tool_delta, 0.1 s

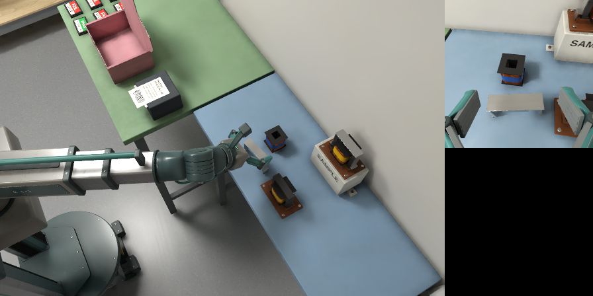R 56 945 511, 65 56 51, 63 0 -78, 96. Camera 1060, -4 88 47, 100 4 0

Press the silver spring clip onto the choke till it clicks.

R495494504501501500500
